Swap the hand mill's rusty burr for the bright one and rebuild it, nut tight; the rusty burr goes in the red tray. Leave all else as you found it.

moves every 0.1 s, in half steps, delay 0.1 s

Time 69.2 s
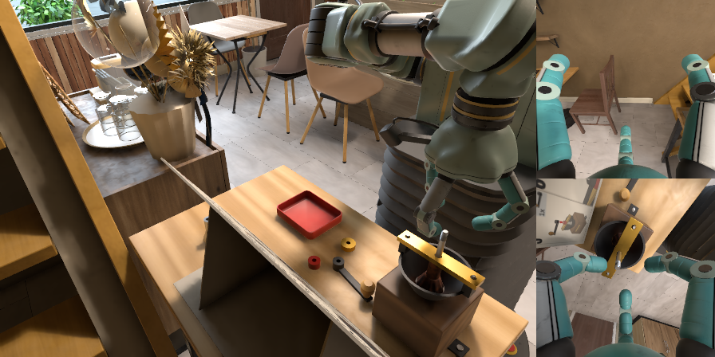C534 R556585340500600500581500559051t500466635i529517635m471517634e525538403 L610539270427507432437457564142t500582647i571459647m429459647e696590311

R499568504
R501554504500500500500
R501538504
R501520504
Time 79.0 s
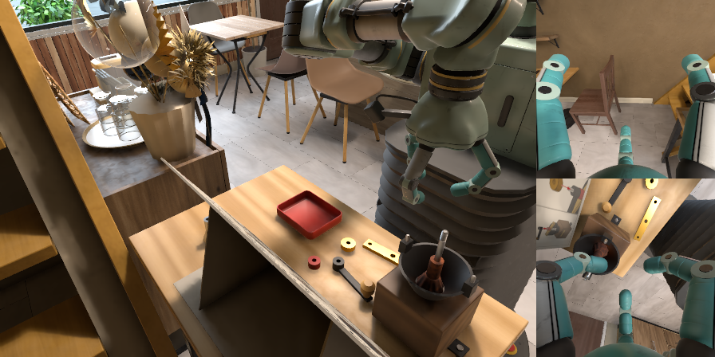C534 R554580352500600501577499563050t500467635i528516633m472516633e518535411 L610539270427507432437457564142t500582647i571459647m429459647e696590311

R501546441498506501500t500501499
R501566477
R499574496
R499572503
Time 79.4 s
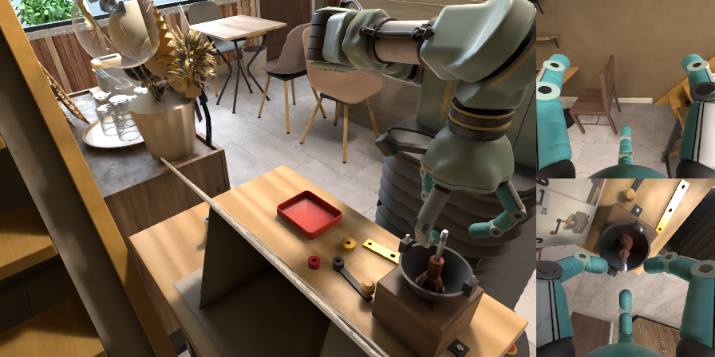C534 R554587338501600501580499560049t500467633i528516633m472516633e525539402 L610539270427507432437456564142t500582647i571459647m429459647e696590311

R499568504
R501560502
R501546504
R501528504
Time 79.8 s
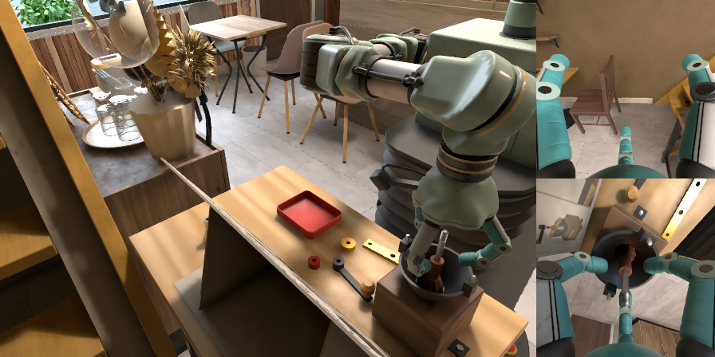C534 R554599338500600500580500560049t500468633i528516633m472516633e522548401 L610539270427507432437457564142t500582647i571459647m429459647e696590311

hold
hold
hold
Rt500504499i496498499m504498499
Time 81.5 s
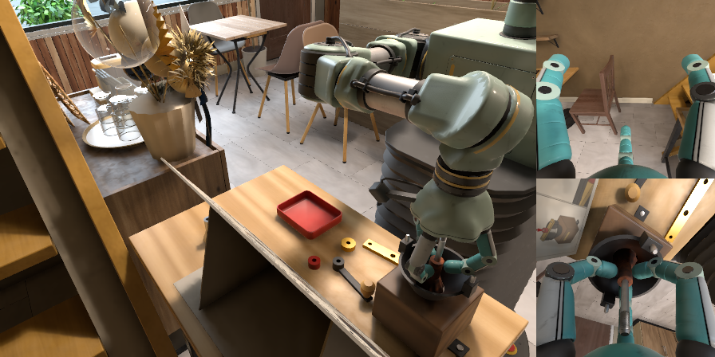C534 R554603338500600500580500560020t500480633i515508633m485508632e522550401 L610539270427507432437457564142t500582647i571459647m429459647e696590311

Rt500504500i495498500m502499500
Rt500505500i500500499m500501500
Rt500503497i494497495m506497495
Rt500506494i489494491m511494491
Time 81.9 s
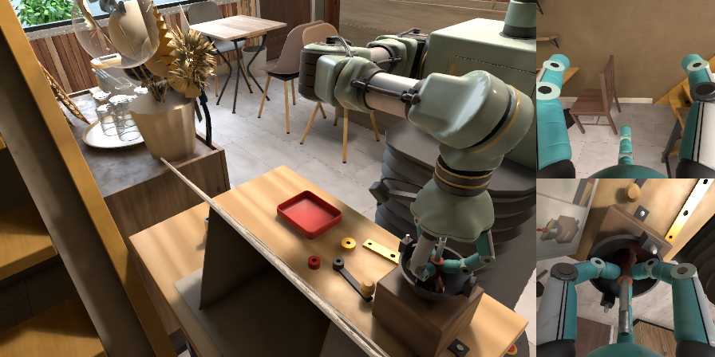C534 R554603338500600500580500560014t500484633i512507634m487508633e522550401 L610539270427507432437457564142t500582647i571459647m429459647e696590311

R501496502t500506494i488493491m513492491
R501486502m511493493
R501472502t500507496
R501456504i488494492m512494492
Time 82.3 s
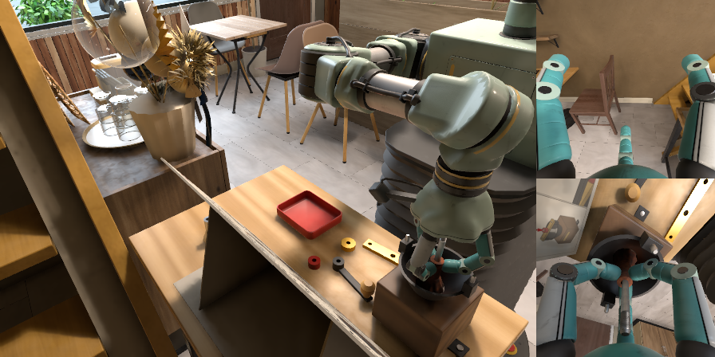C534 R554603338500600500580499560012t500485631i512506632m488507632e522550401 L610539270427507432437457564142t500582647i571459647m429459647e696590311

R499444504
R499432503i487494491
R501426502t500508495i486494490m513493490
R501422502t500509494i485493489m515492489
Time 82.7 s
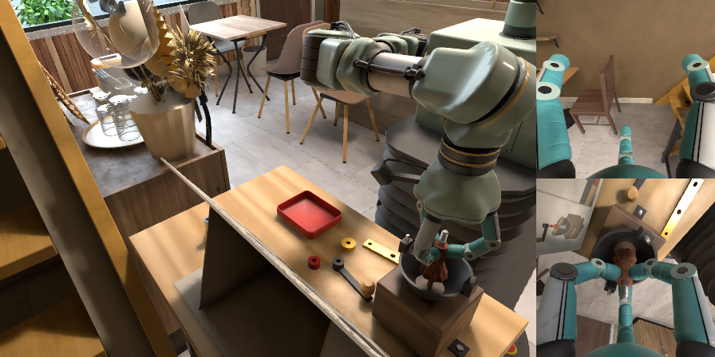C534 R554594338500600500580500560012t500485632i512506632m488507632e523544402 L610539270427507432437457564142t500582647i571459647m429459647e696590311

R501422504t500510494i484492488m515491488
R501422504
R500426506e522458503
R490438520
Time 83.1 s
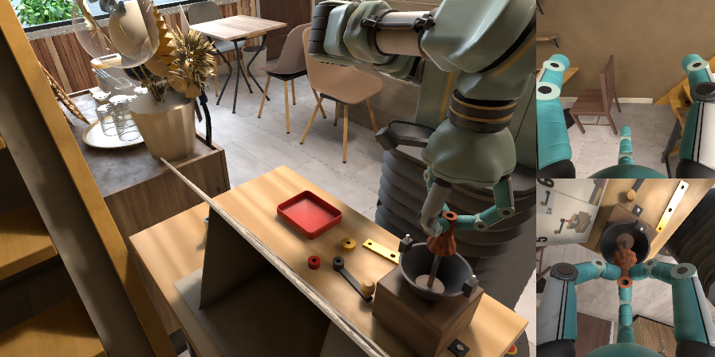C534 R554581338500600500580500560012t500485632i512506632m488507632e527534403 L610539270427507432437457564142t500582647i571459647m429459647e696590311

R476458542
R460492568
R450524589
R445546599
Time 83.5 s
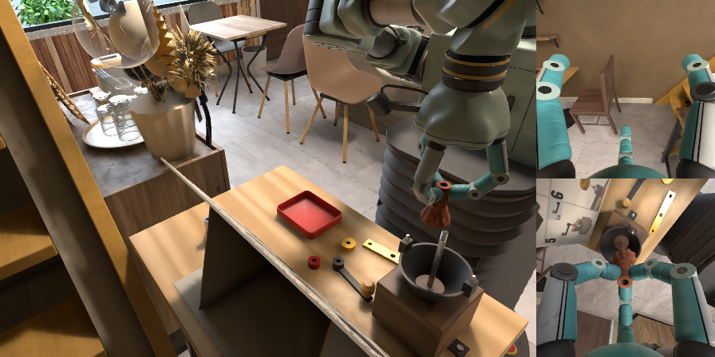C534 R550573344500600500580500560012t500485632i512506632m488507632e524530408 L610539270427507432437456564142t500582647i571459647m429459647e696590311

R444552601
R444554601
R444552601e426554586
R443552600e435552588
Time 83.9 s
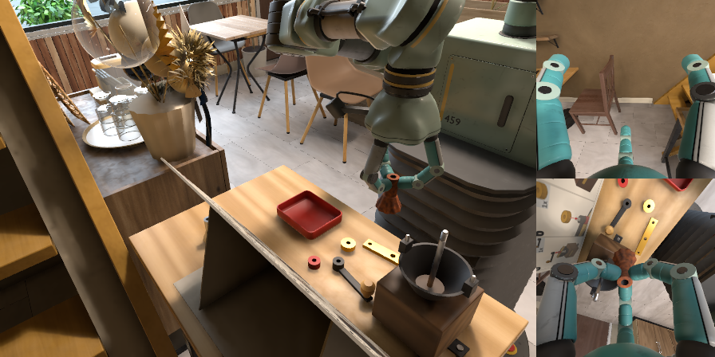C534 R540583361500600499580500560012t500485632i512506632m488507632e507537423 L610539270427507432437457564142t500582647i571459647m429459647e696590311

R443552600
R443552600
R444552601
R444552601
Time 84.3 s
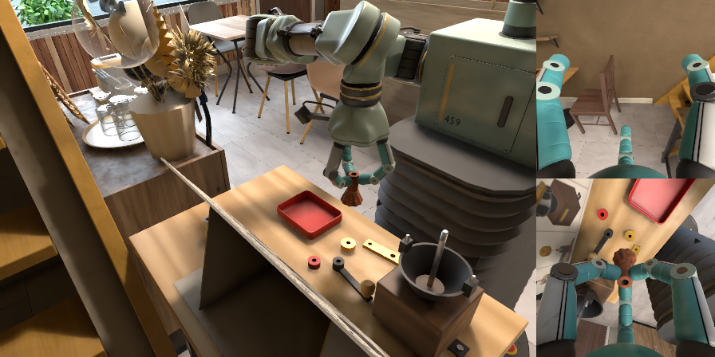C534 R529593379500600500580500560012t500485632i512506632m488507632e496546440 L610539270427507432437457564142t500582647i571459647m429459647e696590311

R443554600
R446560596
R451564586
R466566562
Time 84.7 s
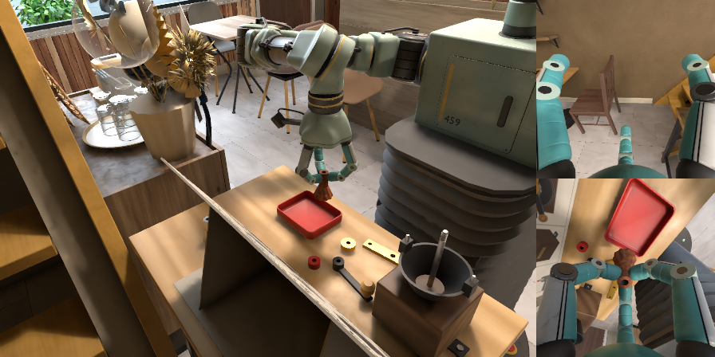C534 R519603396500600500580500560012t500485632i512506632m488507632e490553460 L610539270427507432437457564142t500582647i571459647m429459647e696590311

R481560536
R495540516
Ri484493488m516492488
hold
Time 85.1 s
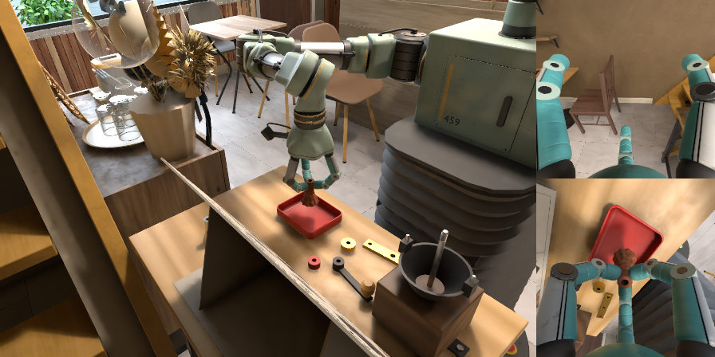C534 R515614405501600500580500560012t500485632i512506632m488507632e489560470 L610539270427507432437457564142t500582647i571459647m429459647e696590311

hold
hold
R499524503
R499546503
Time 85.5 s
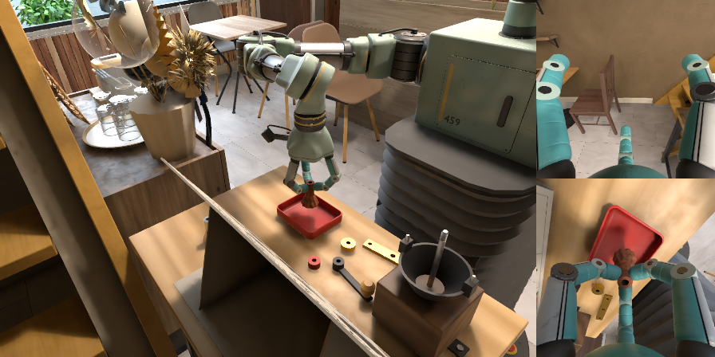C534 R515615405500600500580500560012t500485632i512506632m488507632e489561470 L610539270427507432437457564142t500582647i571459647m429459647e696590311

R501552502
R501538502
R501518502
R501506504
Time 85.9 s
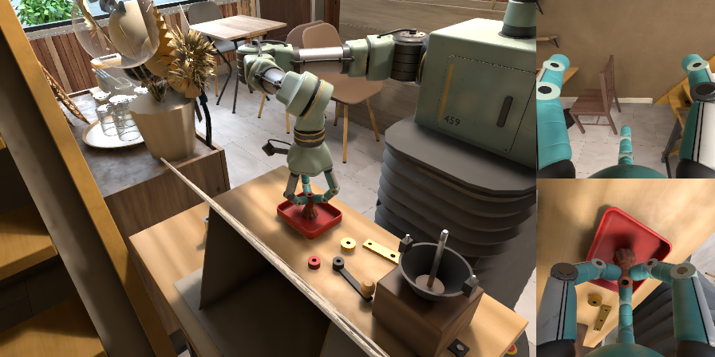C534 R514623405500600500580499560012t500485632i512506632m488507632e488566470 L610539270427507432437457564142t500582647i571459647m429459647e696590311

hold
hold
hold
R501498502t500505497i491496494m509496494
Rt500500499i499500500m501500500
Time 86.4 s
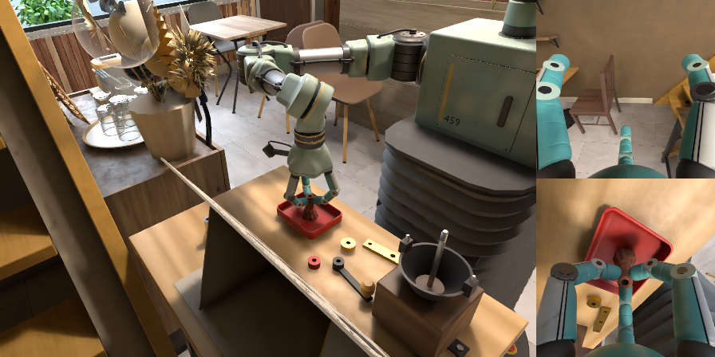C534 R514624405500600500580500560012t500485632i512506632m488507632e488567470 L610539270427507432437457564142t500582647i571459647m429459647e696590311

Rt500498500i501501500m499501500
Rt500497500i502501500m498501500
Rt500497500i503502500m497502500
Rt500494500i507504500m494503500
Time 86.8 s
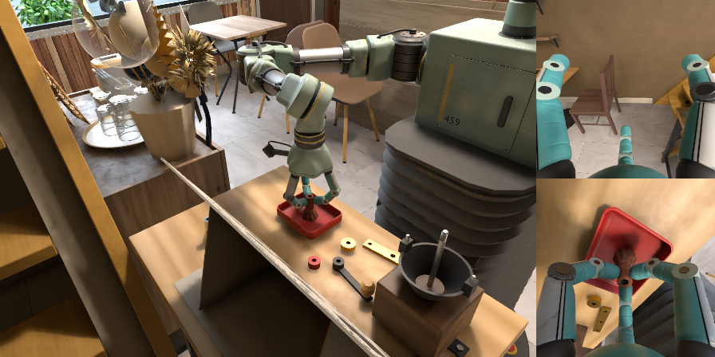C534 R514624405500600500580500560017t500482632i513507633m486508632e488567470 L610539270427507432437457564142t500582647i571459647m429459647e696590311

Rt500496500i506504500m495503500
Ri504503500
hold
hold
Rt500500501
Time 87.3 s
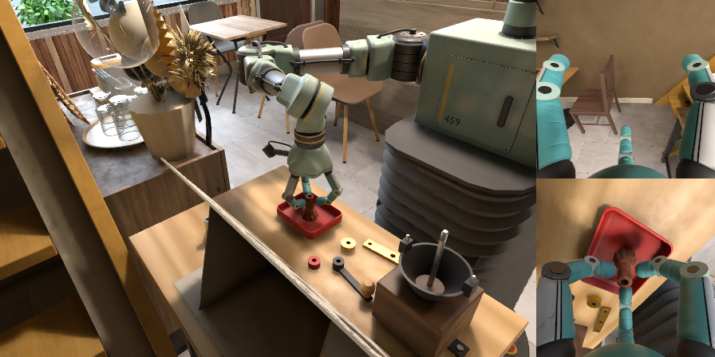C534 R515624405500600500580500560029t500478633i519511633m481511632e488567470 L610539270427507432437457564142t500582647i571459647m429459647e696590311

R501496502
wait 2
R501480502
R499454503
R488434502498494501500
R466428501500488500500
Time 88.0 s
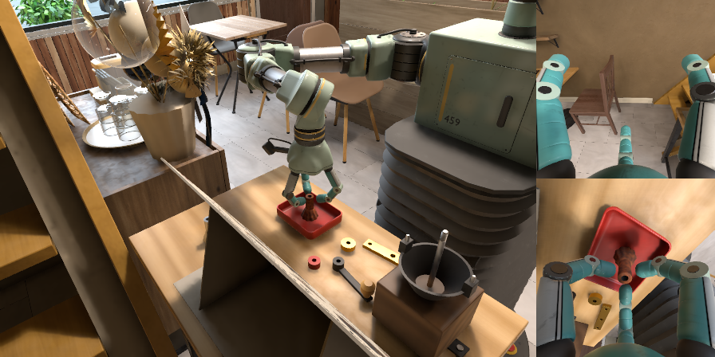C534 R514621405500600500580500560029t500478633i519511633m481511632e488565470 L610539270427507432437457564142t500582647i571459647m429459647e696590311

R444442502500482500500
R422466501500476500500
R407486500500474500500
R392496499500472500500
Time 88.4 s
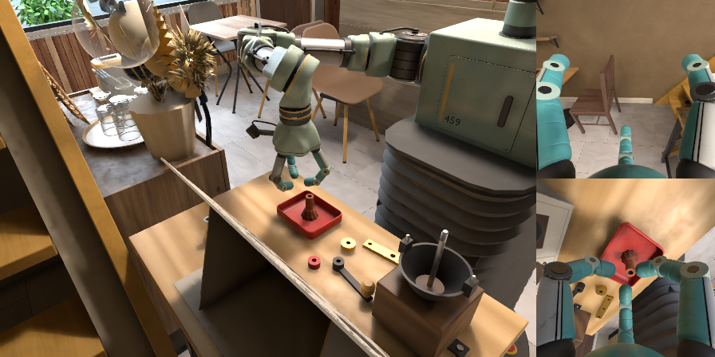C534 R506610404500600500573500568029t500478633i519511633m481511632e489557473 L610539270427507432437457564142t500582647i571459647m429459647e696590311

R383498497500472500500
R377498499498472501500
R379498492499472503500
R384498480499472503500
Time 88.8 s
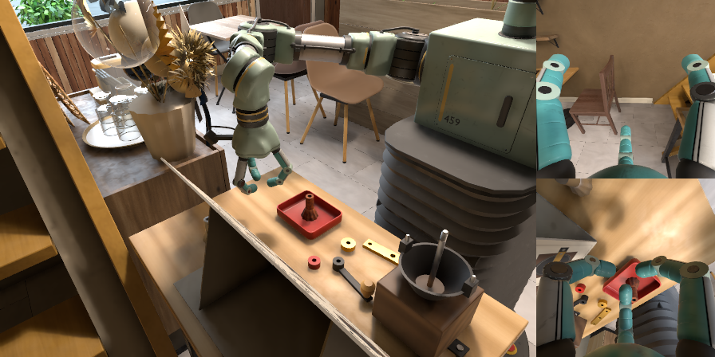C534 R486610404501600500561499579029t500478633i519511633m481511632e489554474 L610539270427507432437457564142t500582647i571459647m429459647e696590311

R393500464501472502500
R403502450501474502500
R423512452499476503500
R452530464499480503500
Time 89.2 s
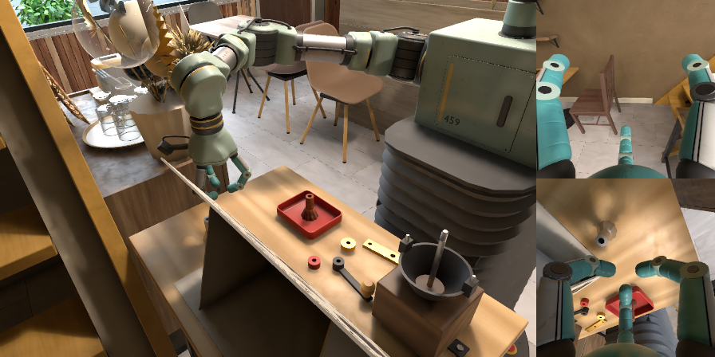C534 R465610398502600500547499589029t500478633i519511633m481511632e490553464 L610539270427507432437457564142t500582647i571459647m429459647e696590311

R477536482499486503500
R492524494
hold
hold
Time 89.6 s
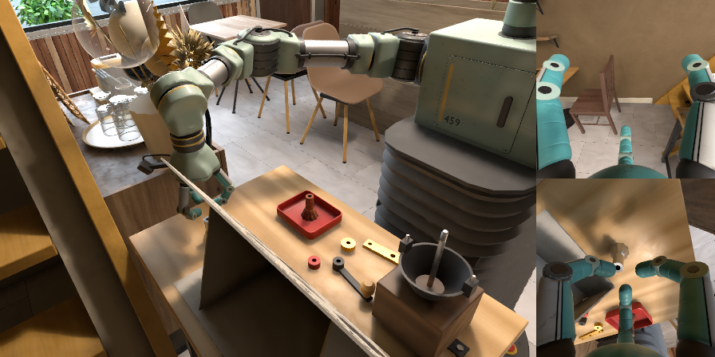C534 R459616393501600500538499593029t500478633i519511633m481511632e490555456 L610539270427507432437457564142t500582647i571459647m429459647e696590311

hold
hold
hold
R508512493
R514524485
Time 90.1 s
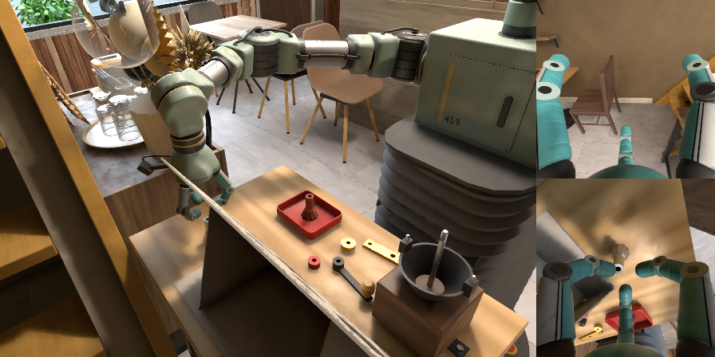C534 R459616393500600500538500593029t500478633i519511633m481511632e490556456 L610539270427507432437457564142t500582647i571459647m429459647e696590311

R514534485
R508536493
R503532501
R501524504
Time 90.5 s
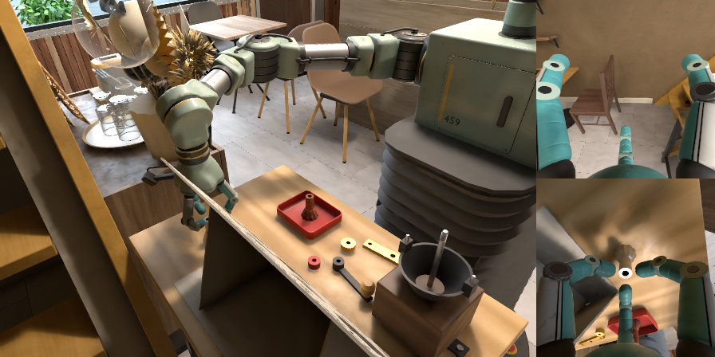C534 R460621390500600500538500593029t500478633i519511633m481511632e490559455 L610539270427507432437457564142t500582647i571459647m429459647e696590311

hold
hold
hold
Rt500505500i496498500m504498500
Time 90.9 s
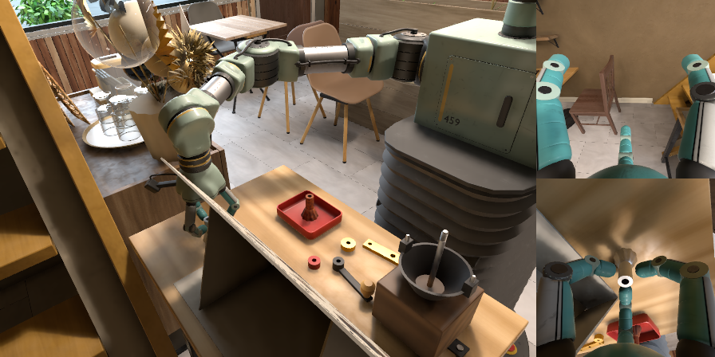C534 R461624390500600500538500593029t500478633i519511633m481511632e490561455 L610539270427507432437457564142t500582647i571459647m429459647e696590311

Ri496497500
Rt500505500i496497500m504498500
Rt500504500i495497500m504498500
Rt500504500i495498500m504498500
